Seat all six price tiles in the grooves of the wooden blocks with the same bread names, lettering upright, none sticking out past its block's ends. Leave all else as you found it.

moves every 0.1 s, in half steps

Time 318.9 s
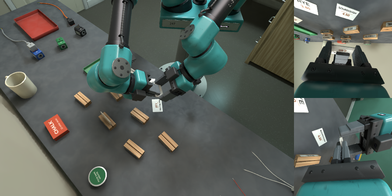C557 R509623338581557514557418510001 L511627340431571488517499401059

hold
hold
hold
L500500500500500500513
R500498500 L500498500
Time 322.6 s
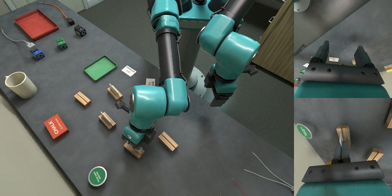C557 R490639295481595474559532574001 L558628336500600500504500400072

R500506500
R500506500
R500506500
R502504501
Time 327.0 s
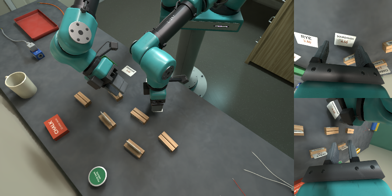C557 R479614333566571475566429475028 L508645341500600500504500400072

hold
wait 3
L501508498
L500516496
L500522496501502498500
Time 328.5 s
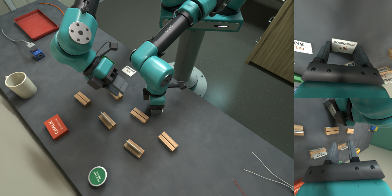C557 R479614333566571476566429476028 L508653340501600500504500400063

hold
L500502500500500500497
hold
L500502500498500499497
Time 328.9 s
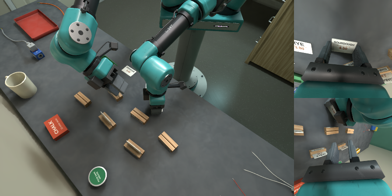C557 R479614333566571476566429476028 L508653340501600500504500400060

hold
hold
R498500506500496500500 L500498500
R494502515500490500500 L500490500
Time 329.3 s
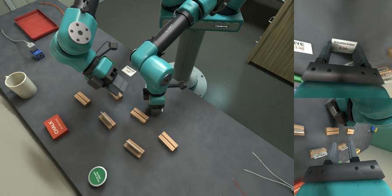C557 R479614334567571477567429477028 L508652340501600500504500400059

R490504526500482500500 L498480499500498500500
R489506532500476500500 L497474501501492503500
R490508535500474500500 L496470500500482504500
R492510531500476500500 L492468499501472507500
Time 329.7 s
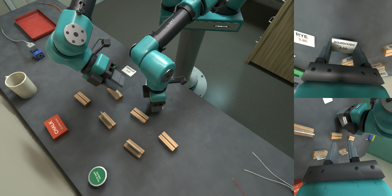C557 R477615341570571489570429489028 L507646340499600500514500401059

R495510522501484498500 L488470502503462510500
R500506511501492498500 L486476503504452512500
R503502503 L484480502507444516500
L482484501508438516500
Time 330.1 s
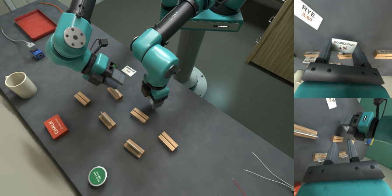C557 R477616343571570493570429493028 L504641341488599501550507414059

L482488501511436515500
L480490503513436516500
L482488501515438517500
L482486501517438518500
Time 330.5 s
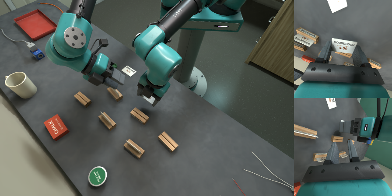C557 R477616343571570493570429493028 L500639341475597503583523449059

L482486501519438516500
L481488503522438515500
L482486501524438516500
L482486501526440515500
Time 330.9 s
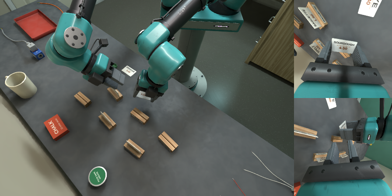C557 R477616343571570493570429493028 L496636342463593504593538498059

L482488501528442516500
L482488501529442514500
L484486502531442515500
L481486503533444515500
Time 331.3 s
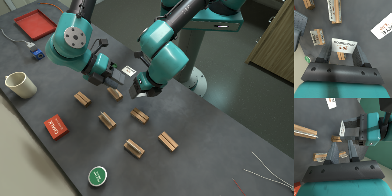C557 R477616343571570493570429493028 L492633342451587505578542546059

L482486501535444514500
L482486501538446513500
L482484501540448514500
L481486503540448514500
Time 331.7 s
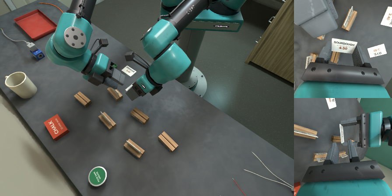C557 R477616343571570493570429493028 L488630343440580507547529584059

R500502500 L484486502538452513500
R502504501 L485488500538458513500
R504504500 L487490501532466511500
R504504500 L490494503527472509500
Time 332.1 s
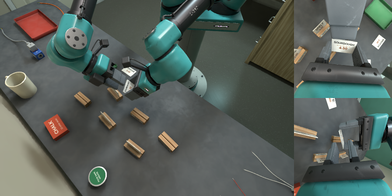C557 R478617343571570493570429493028 L485627343432573507517507598059

R504504500 L495494502519480506500
R504504500 L496496499512490503500
R504504500 L498498499504496501500
hold
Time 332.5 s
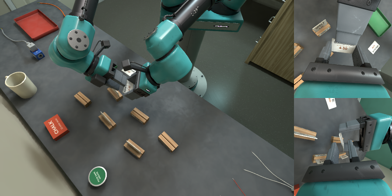C557 R478618343571570493570429493028 L484627343430571507510500600059

R502502501 L500500500500500500500
hold
hold
hold
R504506500499498502490
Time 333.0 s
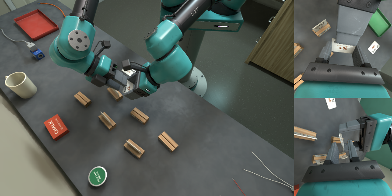C557 R479618343571570493570429493028 L484627343430571507510500600059

R509512499499498502486
R511516500
R511516500
R511512500
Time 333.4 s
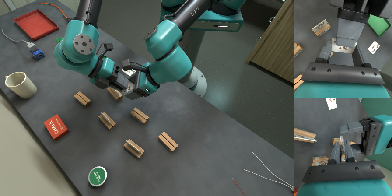C557 R481621343570571493570429494014 L484627343430571507510500600059

R509508499
hold
hold
R500500500502500501486
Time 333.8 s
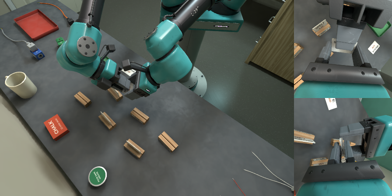C557 R482622342570571493570429494014 L484627343430571507510500600059

hold
R502502501500500500500
hold
hold
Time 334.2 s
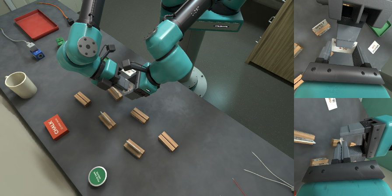C557 R482623343570571494571430493001 L484627343430571507510500599059

hold
L498498499500500500513
R500498500 L500498500
R497498501 L502496501
R491498501497498503500 L506496500
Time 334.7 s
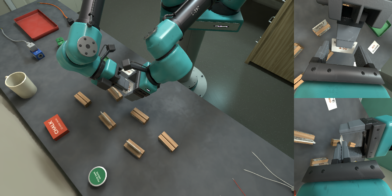C557 R482622343570571494571429493001 L484626343430571507510500599072

R482500501492494510500 L512496503500500496500
R473502502490492515500 L516498509500500489500
R462506504485488522500 L522504520499498482500
R451510504479482530500 L527512528498498473500
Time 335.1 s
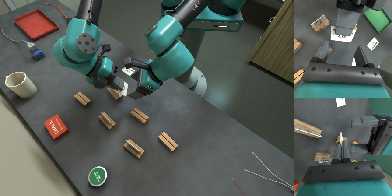C557 R476623343562578492578438504001 L488626345435576506509500600072

R439514506475474540500 L530522542497498460500
R431518506473468545500 L533534552496498451500
R424520506475464552500 L535542557496498447500
R422524505476462555500 L534552559496498445500
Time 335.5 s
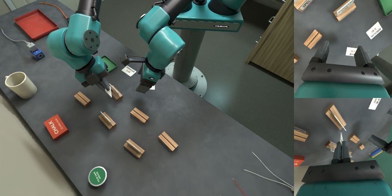C557 R461627344536592487589470533001 L495633356464593503508499600072

R424522506479460556500 L528548554497498449500
R423522508484460556500 L523542546496498457500
R431522506487464553500 L519534533496498468500
R439522506492468546500 L513528522498500478500
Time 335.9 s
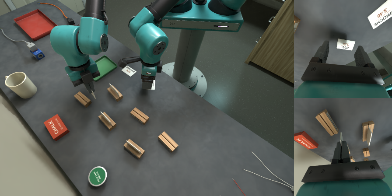C557 R445632346502598480580510559001 L501642366494600500507500600072

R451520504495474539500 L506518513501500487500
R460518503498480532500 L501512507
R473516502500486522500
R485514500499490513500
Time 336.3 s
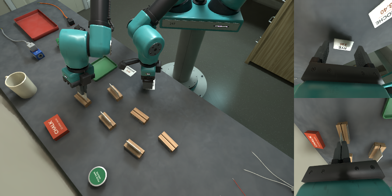C557 R436635347483596478565528571001 L502645368500600500507500600072

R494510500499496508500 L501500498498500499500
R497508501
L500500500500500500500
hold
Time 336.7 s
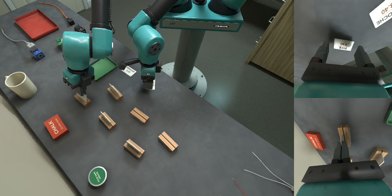C557 R435637347480595477562531572001 L502645367500600500507500600072

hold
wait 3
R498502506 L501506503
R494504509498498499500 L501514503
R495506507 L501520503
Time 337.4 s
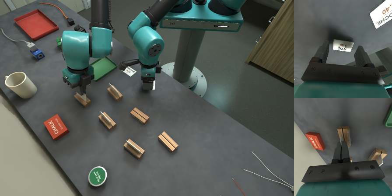C557 R434638348480595476562531572001 L502647368500600500507500600072

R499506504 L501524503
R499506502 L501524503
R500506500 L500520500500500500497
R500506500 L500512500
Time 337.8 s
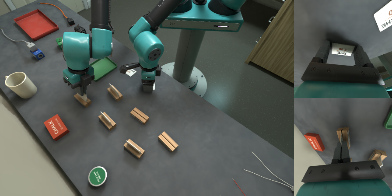C557 R434639348480595476562531572001 L502652368500600500507500600069

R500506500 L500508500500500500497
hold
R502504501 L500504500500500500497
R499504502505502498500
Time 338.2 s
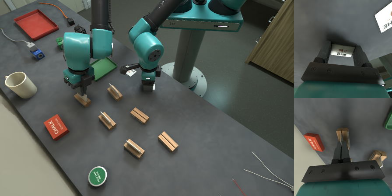C557 R434639348480595477562531572001 L502652368500600500507500600063

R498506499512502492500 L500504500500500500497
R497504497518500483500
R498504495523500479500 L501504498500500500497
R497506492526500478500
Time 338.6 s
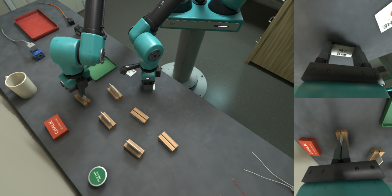C557 R434640347492599491565512575001 L502653368500600500507500600060

R497508492523498479500
R498508495514498486500
R499508497
hold
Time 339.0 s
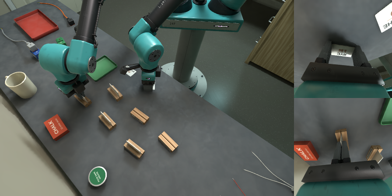C557 R433641347500600500565500576001 L502653368500600500507500600059

hold
R500502500500500500527 L500502500
L500500500
R498496499 L500496500
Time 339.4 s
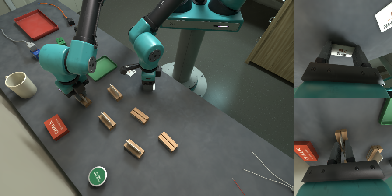C557 R433642347500600500565500576019 L502652368500600500507500600059

R500486500 L500492500500502500500
R504474501499504497500 L498484499499504502500
R512466503500508494500 L496476499499508502500
R524458505504514484500 L494472498499516504500
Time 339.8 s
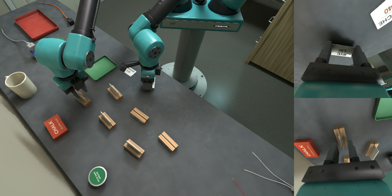C557 R435635347504600500568497573028 L501648368499600500512500599059

R538454507506522474500 L493472497500524506500
R555458509512530466500 L490472494498534510500
R565460509516538459500 L486474492496544511500
R574462510521542453500 L484478491492552514500
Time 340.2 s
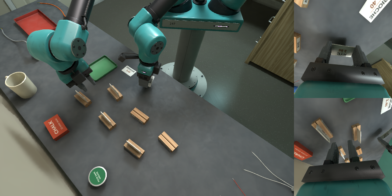C557 R447626349531595505580471553028 L499643367491600499539504592059

R576462514526540452500 L481484493490558515500
R576464514529538454500 L480486490488564514500
R570468513530534458500 L478486489485564516500
R556478510525526465500 L479486487483564515500
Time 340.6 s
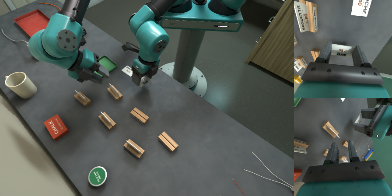C557 R463619352561578510575438522028 L494639364478598496576519563059

R545484507519518473500 L480486490481564514500
R530494506513510484500 L480488492479562515500
R520500504507504492500 L480486490477562514500
R508502501503502497500 L480488490476562512500
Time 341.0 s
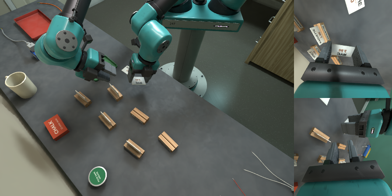C557 R469618353570571512570429512028 L490636362466594494592535517059

L478486489473562513500
L480488492471560514500
L480486490469558513500
L480486490468556511500
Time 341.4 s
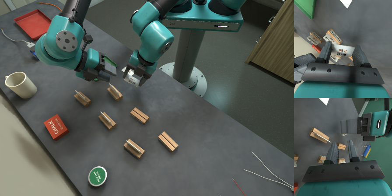C557 R469618353570571512570429512028 L485634360453588492584542466059

L478486489465556512500
L480488492463556511500
L480486490461554510500
L480486490461552512500
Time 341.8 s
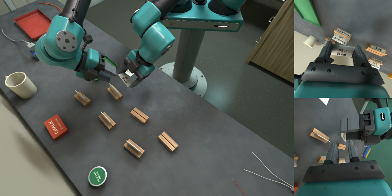C557 R469618353570571512570429512028 L480630358442581490558532425059

L482486491459552511500
R502502501 L484488491460546508500
R504502501 L484488491465538507500
R504504500 L487490495471532508500
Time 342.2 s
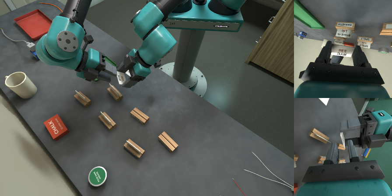C557 R469618353570571512570429512028 L477628356433574489528511405059

R504504500 L491492496476524506500
R506506502 L493494495483516504500
R506504502 L494496498490510503500
R504504500 L498498499496506500500
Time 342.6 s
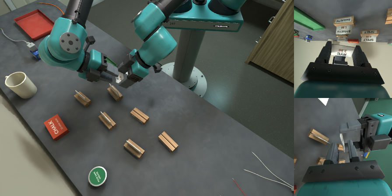C557 R470619353570571512570429512028 L476627355430571489516500401059

hold
R500502500
R500502500
hold
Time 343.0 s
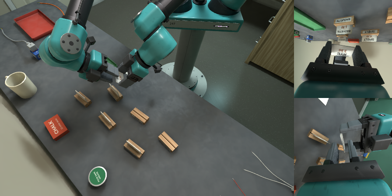C557 R471620353570571512570429512028 L476627355430571489516500401059

hold
hold
R504504501500500500490
R508510501500500500486
R512512503
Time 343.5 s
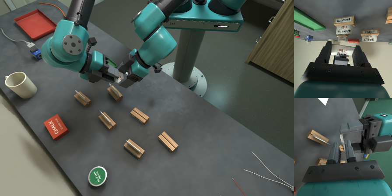C557 R472621353570571512570429512014 L476627355430571489516500401059

R514514503499500502500
R510510502
R506506500
hold
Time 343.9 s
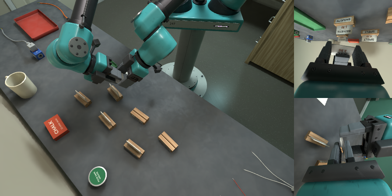C557 R474623354569571511570430512014 L476627355430571489516500401059

R502502501
R500500500500500500486
R500500500
hold
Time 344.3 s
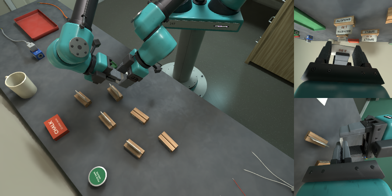C557 R474623354569571511570430512002 L476627355430571489516500401060

R500502500
hold
hold
R500500500 L500498500500500500513
R500498500
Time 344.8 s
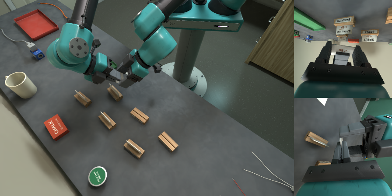C557 R474623354569571512570430512001 L476627355430571489516500401061

R498498499 L504496500
R500498496497498503500 L508496501
R502500490490496509500 L517492507501498496500
R509502484484492517500 L528490511505496493500
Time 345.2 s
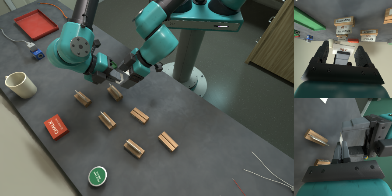C557 R474623353567574510572432515001 L478626356431571488517500401072

R517508474479486526500 L546490521511492489500
R526512467473480534500 L563494530513488484500
R533518461468476543500 L576498541517484479500
R537522457465472550500 L589502551522478472500
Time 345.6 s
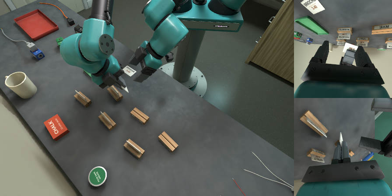C557 R479626346546589502582457537001 L491624362440580490526507404072

R540524454468468554500 L602508558522472466500
R540524454469466556500 L608512565524468462500
R542522454473468556500 L611512566523466460500
R539520457479470552500 L610512564518466460500
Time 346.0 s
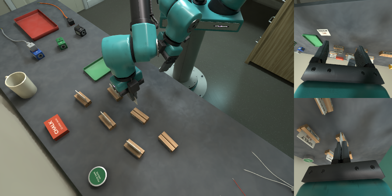C557 R487631336508599487578502562001 L514626376466594494550513414072

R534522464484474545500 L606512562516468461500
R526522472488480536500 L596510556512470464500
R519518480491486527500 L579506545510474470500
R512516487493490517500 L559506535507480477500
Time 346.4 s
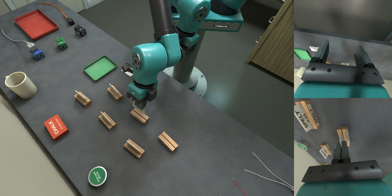C557 R493635329483596478563528572001 L535628388491600498570505429072

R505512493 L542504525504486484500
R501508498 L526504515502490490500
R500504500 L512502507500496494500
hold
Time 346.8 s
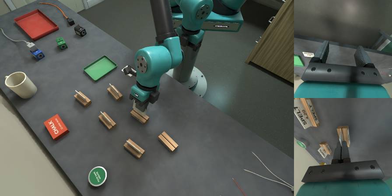C557 R494637328481595476561531573001 L541629392500600500575500434072

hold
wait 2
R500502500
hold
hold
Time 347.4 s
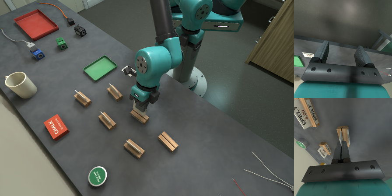C557 R494637328481595476561531573001 L541629392500600500575500434072

hold
R502502494
R504506489499500502500
R506508491
R501508496
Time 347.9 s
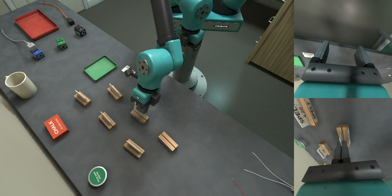C557 R495638327480595476560531573001 L541629392500600500575500434072

R498508499498500499500
R500508500
R500506500
R500506500
